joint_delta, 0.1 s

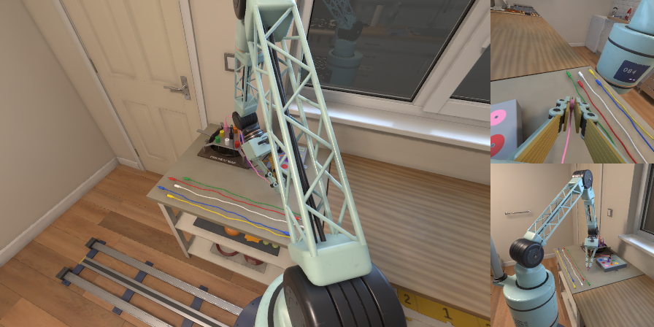R joints 20 52 113 -20 64 -10, 436 -262 858, -76 -5 -65, -10 99 4, 10. Torso joints 128. Base. Camera 48 167 1560, 60 -38 -70, -54 -84 0

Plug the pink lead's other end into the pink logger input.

R530437528522454419490 B500500500
